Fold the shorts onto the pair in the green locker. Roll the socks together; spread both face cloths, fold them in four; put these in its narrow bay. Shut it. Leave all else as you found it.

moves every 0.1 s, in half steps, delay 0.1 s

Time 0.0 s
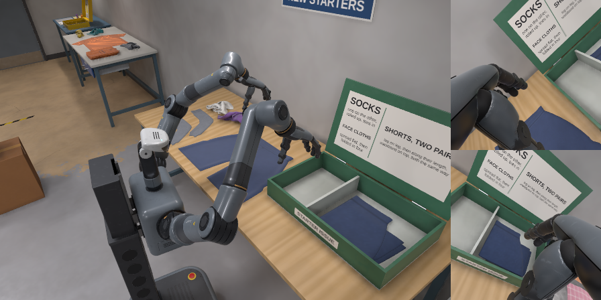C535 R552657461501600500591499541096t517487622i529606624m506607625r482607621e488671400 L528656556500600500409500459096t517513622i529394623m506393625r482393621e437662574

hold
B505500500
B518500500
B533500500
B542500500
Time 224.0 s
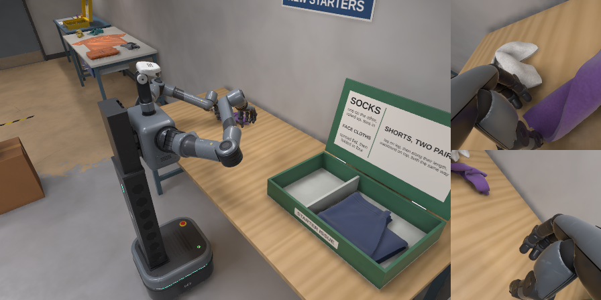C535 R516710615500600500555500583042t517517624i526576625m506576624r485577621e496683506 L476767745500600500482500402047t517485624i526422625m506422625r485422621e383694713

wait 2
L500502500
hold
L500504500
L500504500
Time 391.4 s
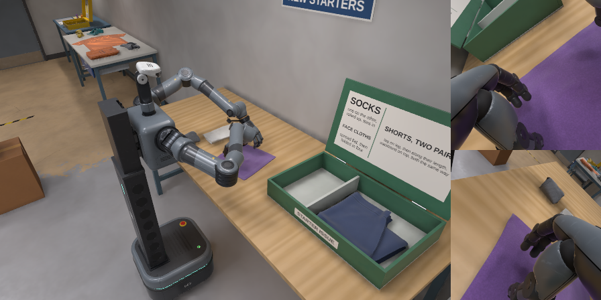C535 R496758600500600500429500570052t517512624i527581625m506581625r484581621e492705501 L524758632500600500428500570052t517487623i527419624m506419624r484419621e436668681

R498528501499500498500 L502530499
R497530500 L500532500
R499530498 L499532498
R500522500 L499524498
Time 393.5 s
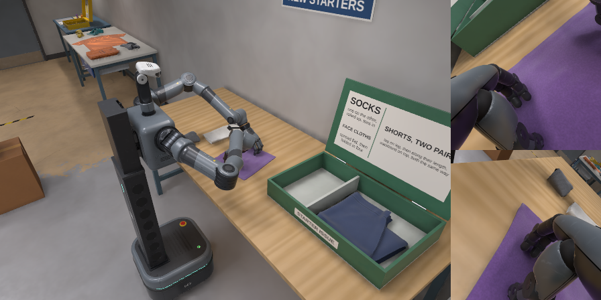C535 R496768601501600500428500570052t517512624i527581624m506581624r484581621e492710502 L525769632500600500429500570052t517487623i527419624m506419624r484419621e438675680

R500504500 L500508500m500499501
Li500499500
Rt500501500
L498508501
R502506499t500502500i500499501r500496500 Lt500499500i500501500m500501500r500504500
Rt501513499i499493500m500497500r500495500 Lt501489499i500506499m500503499r501506500
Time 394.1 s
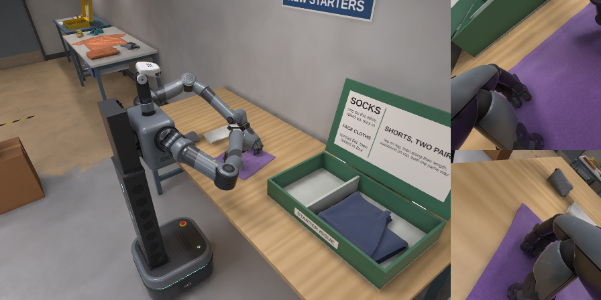C535 R496768601501600500429500570052t517512624i527581625m506581624r484580621e491710501 L525769632500600500429500570052t517488623i527420625m506419625r484419621e438675680

Rt502524496i499487498m500493499 Lt501480498i499511499m500506499
Rt502531493i499483497m500490499r500496500 Lt502474495i499515498m500508499r500504500
R500504500t502529491i499482496m500488498r501494500 L500506500t503471491i499518496m500511498r500505500
R500504500t501514496i499489498m500490499r501492500 Lt502483495i499513497m500510499r501507500
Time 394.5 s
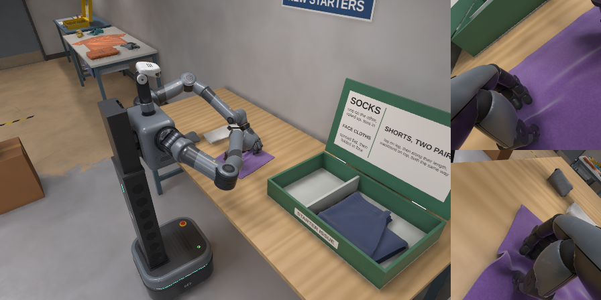C535 R496768601501600500429500570015t518538619i525566623m506573623r485575621e491710501 L525769632500600500429500570021t518466620i525432623m506426623r485426621e438676680

Rt500501501i500495500r501492500 L498506501t500495499i499507499r501508500
R500504500t500496503i500497501m500497501r501493500 Lt499504503i500502501m500503501r501507500
Rt500494503i500498501r501494500 L498506501t499507503i500501501r501506500
R502506499t500494502m500498501r500495500 Lt499507503r500505500
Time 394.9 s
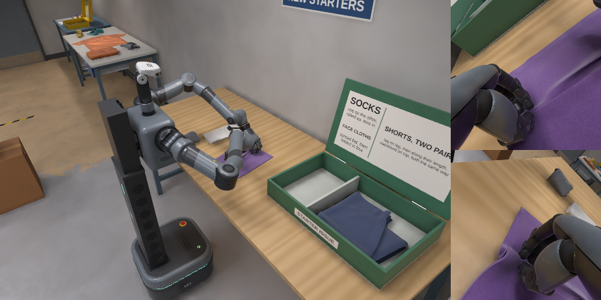C535 R496768601501600500429500570007t518540620i525562623m506566623r486565621e491710502 L524769632500600500429500570007t519459619i525438623m506434623r486435621e438676680

Rt500495502i500501500m500499501 L500508500t499506503i500500501r500502500
Rt500493502i500503501m500501501r500501500 Lt499507502i500497501m500500501r500498500
Rt499491502i500505501m500503501r500505500 Lt499510502i500495501m500498501r500495500
Rt499491502i501506501m500504501r499506500 Lt499510502i501494501r499494500
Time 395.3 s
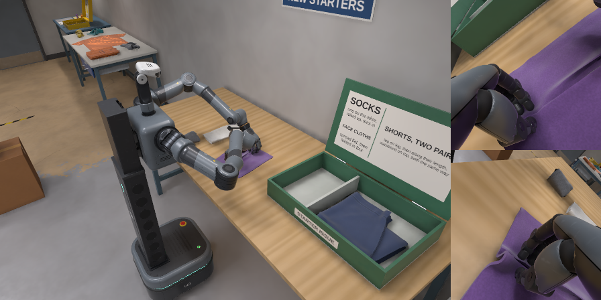C535 R496768601501600500429500570013t518534622i525563624m506565624r486563621e491710502 L525769632500600500429500570013t518465622i525438623m506434624r486437621e438676680

Rt499491502i501506501r500505500 Lt499510502i501493501m500497501
R502506499t500493501i500505501m500504501 Lt499508501
Rt500501500i500501500m500501500r500495500 Lt500500501i500499501m500499501r500505500
Rt501509498i500496499m500498500r501493500 Lt501490498i500505499m500502500r501506500
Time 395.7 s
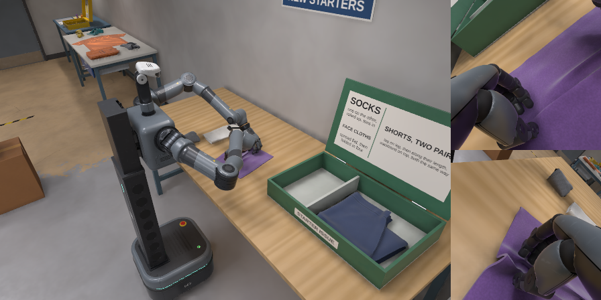C535 R496768601501600500429500570024t517527623i525567624m506567624r486568621e491710502 L525769632500600500429500570023t517472623i525433624m506433624r486432621e438675680

Rt501517496i499492498m500496499 L498508501t502480495i499510498m500505499
Rt502522493i499488497m500494499 Lt502477492i499513496m500506498r500503500
R502504499t504527488i499485495m500492497 Lt503473487i499516494m500509497r500502500
Rt504527487i499483494m500491497r500499500 Lt503478490m500508498r500503500
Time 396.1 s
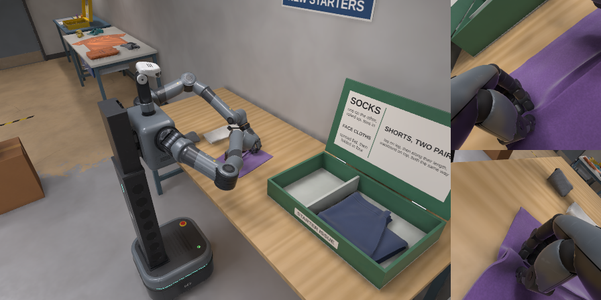C535 R496768601501600500429500570007t517539621i525562623m506563623r486562621e491710502 L524769632500600500429500570004t518458620i525440623m506438623r486438621e438675680

Rt505528485i498481493m500491497r500498500 Lt504475486i499517493m500508497
R500506500t506527485i498480492m500490496 Lt504473485i498519493m500509497r500502500
Rt507527485i498480492r500497500 L500508500r500502500
Rm500490496 Lt504474486r500502500
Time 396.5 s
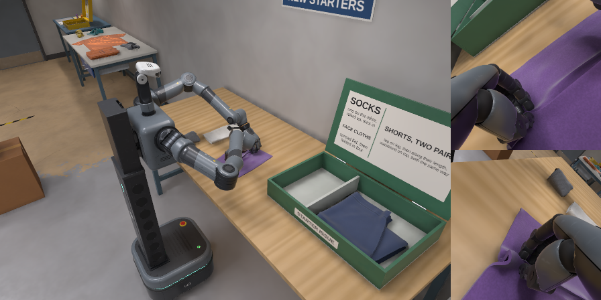C535 R496768601501600500429500570002t515543620i525561623m506562623r486559622e491710502 L524769632500600500429500570000t518457620i525440623m506440623r486442621e438675680

Rt507528485i498479492m500489497 Lt504472484i498521491m500510496r500502500
Rt507528484m500489496r500498499 Lr500502500
Rt507529484m500489496 Lt505471484i498522491
Ri498478491m500488496r500498500
Rt507530483r500498500 L498508501m500510496r500501500
Rm500488495r500498500 Lt505470483i498523491m500511496
Rt507531483r500498500 L501508502r500502500
Ri498477491 Li498523490m500511495
Ri498477490m500488495 Lt505469482i498524490m500511495r500502500
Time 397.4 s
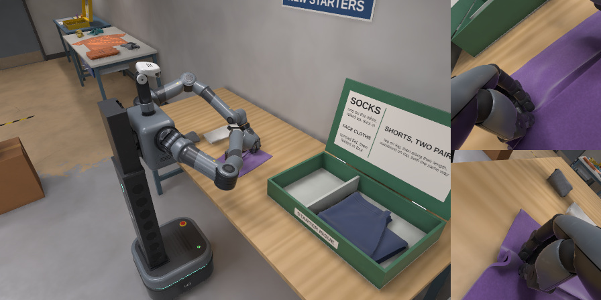C535 R496768601501600500429500570001t515542621i525560624m506560624r487556622e491710502 L525769632500600500429500570000t517457621i525440624m506441624r487445621e438676680

Rt507532482r500498499
Rm500487495 Lt505468482
R502502499 L498504501i498524489m500512494
R502494499 L498496501m500512495r500501500
R502480499t507533481i498476489r500498500 L500482503t505467481
R500466500m500487494 L498466504
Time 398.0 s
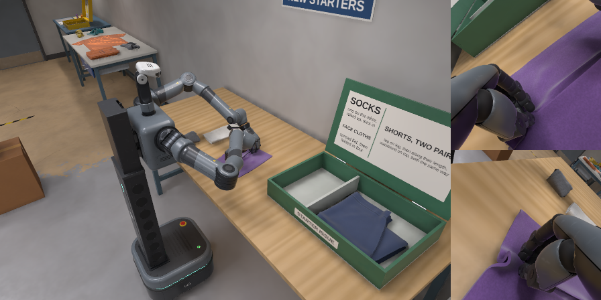C535 R496767601500600500429500570001t515542621i525560625m506559625r487555621e492709501 L524768632500600500429500570000t517457621i525441625m506442624r487447621e438674681

R498458504498500501500 L497458505i498525489m500512494r500501500
R497456505 L497456505
R498458510 L498458510m500513494e488478508
R496460514 L496460514t506466480r500501500e485474507
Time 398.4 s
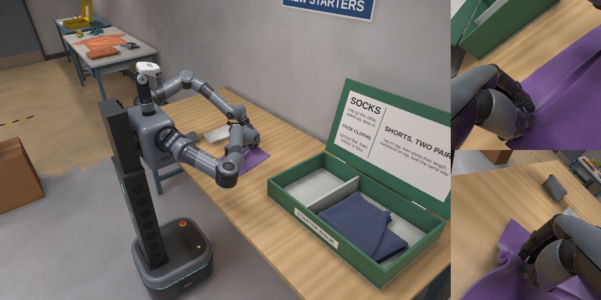C535 R496758601500600499429501570001t515542621i525560625m506559625r487554621e493706502 L524759633500600500429500570000t517457621i525441625m506442624r487448621e435670683

R493460516 L493462516e482480513
R490462519 L490464519i498526488e482486515
R490464522 L491462521
R489466525 L491464523
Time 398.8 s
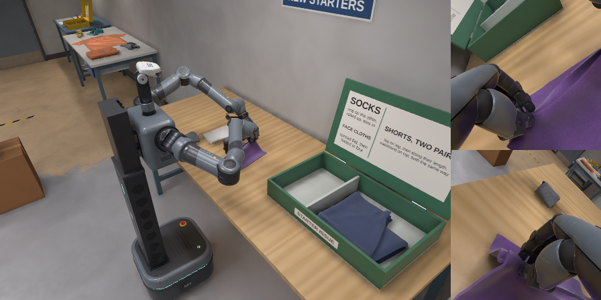C535 R494750605500600499429501570001t515542621i525560625m506559625r487554621e495705505 L522751637500600500429500570000t517457622i525441625m506442625r487448621e431666686

R489470527 L491468526
R490472529 L489472527
R489472530 L489474530
R487474532 L487474532
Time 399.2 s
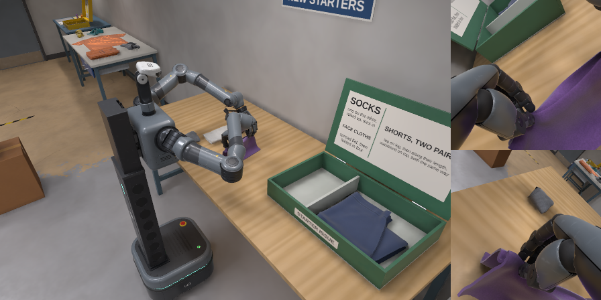C535 R492743611500600499429501570001t515542621i525560625m506559625r487554621e498705511 L520744642500600500429500570000t517457622i525441625m506442625r487448621e426664690

R487478534 L487476534
R488480536 L488480536e478492514
R488482536 L488482536
R487484537 L488482536
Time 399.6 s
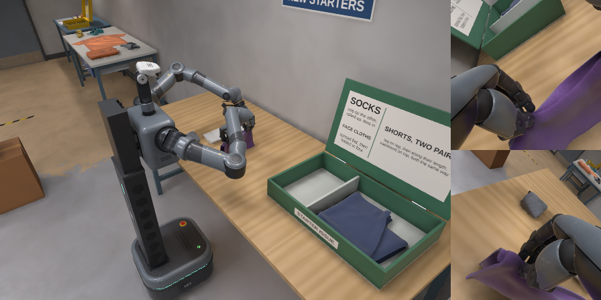C535 R490738618500600499429501570001t515542621i525560625m506559625r487554621e502707518 L518739650500600500429500570000t517457622i525441625m506442625r487448621e421663693

R489486533 L489488533
R491492523 L492492525
R494494515 L494496515
R496498508 L496496508
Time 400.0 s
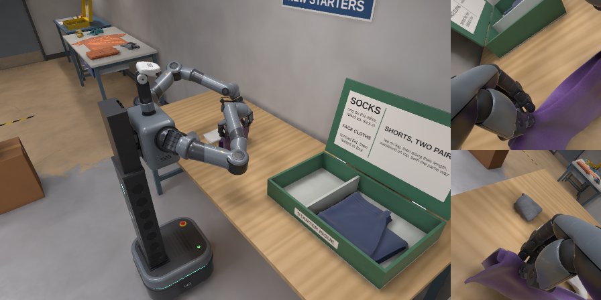C535 R487736625500600499429501570001t515542621i525560625m506559625r487554621e504707524 L516737656500600500429500570000t517457622i525441625m506442625r487448621e418663696

R498498504 L498498504
hold
hold
hold
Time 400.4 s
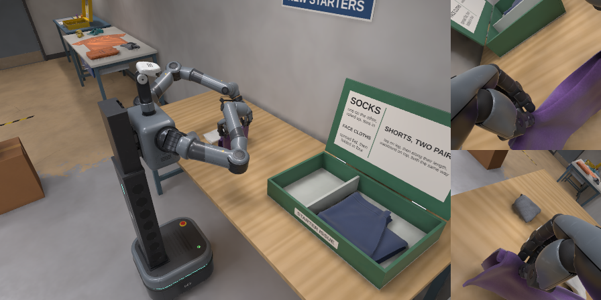C535 R487736626500600499429501570001t515542621i525560625m506559625r487554621e504707525 L516737657500600500429500570000t517457622i525441625m506442625r487448621e417664696

hold
hold
hold
hold
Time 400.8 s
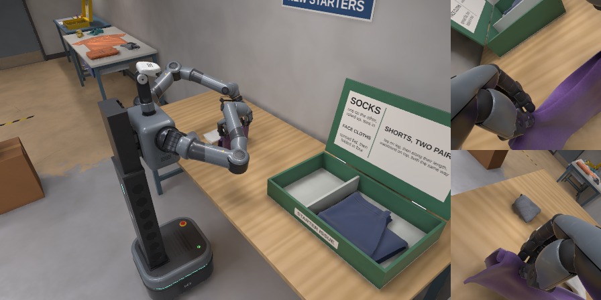C535 R487736625500600499429501570001t515542621i525560625m506559625r487554621e504707525 L516737657500600500429500570000t517457622i525441625m506442625r487448621e417664696

hold
hold
hold
hold
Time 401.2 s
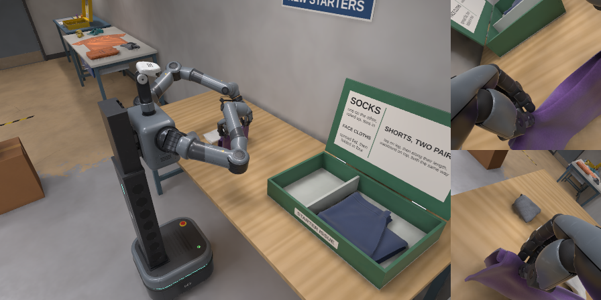C535 R487736625500600499429501570001t515542621i525560625m506559625r487554621e504707525 L516737657500600500429500570000t517457622i525441625m506442625r487448621e417664696

hold
hold
hold
hold
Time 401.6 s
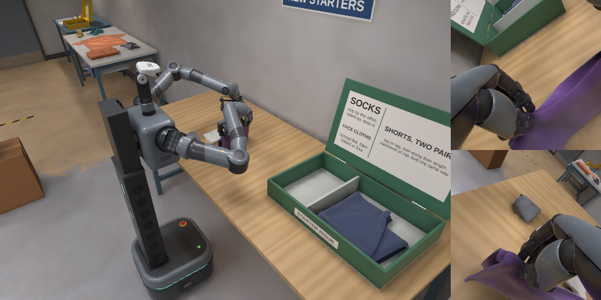C535 R487736625500600499429501570001t515542621i525560625m506559625r487554621e504707525 L516737657500600500429500570000t517457622i525441625m506442625r487448621e417664696

hold
hold
hold
hold
